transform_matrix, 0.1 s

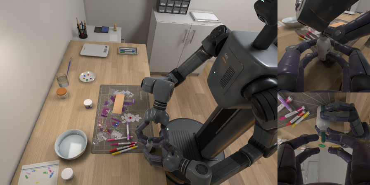R 487 251 122, 19 58 -79, -95 30 -1, 24, tips 22 -22 156, 22 22 156, -22 21 156, -22 -21 156. L 477 228 49, 70 -62 -34, -66 -75 0, 32, tips 22 25 176, 22 -27 175, -22 -27 175, -22 26 175. Camera 624 567 834, -11 -66 -74, -99 6 10
right matrix: -0.231 -0.954 0.189 0.487 -0.755 0.298 0.584 0.251 -0.614 -0.007 -0.789 0.122; gripper: 0.024; thumb: 0.022 -0.022 0.156; index: 0.022 0.022 0.156; middle: -0.022 0.021 0.156; ring: -0.022 -0.021 0.156
left matrix: 0.254 -0.662 0.705 0.477 -0.226 -0.749 -0.623 0.228 0.940 -0.001 -0.340 0.049; gripper: 0.032; thumb: 0.022 0.025 0.176; index: 0.022 -0.027 0.175; middle: -0.022 -0.027 0.175; ring: -0.022 0.026 0.175

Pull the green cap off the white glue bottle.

right matrix: -0.231 -0.955 0.189 0.487 -0.755 0.298 0.584 0.251 -0.614 -0.007 -0.789 0.121; gripper: 0.019; thumb: 0.022 -0.018 0.156; index: 0.022 0.018 0.156; middle: -0.022 0.016 0.156; ring: -0.022 -0.016 0.156
left matrix: 0.254 -0.662 0.705 0.477 -0.225 -0.749 -0.623 0.228 0.941 0.000 -0.339 0.049; gripper: 0.017; thumb: 0.022 0.010 0.171; index: 0.022 -0.006 0.169; middle: -0.022 -0.005 0.168; ring: -0.022 0.005 0.169
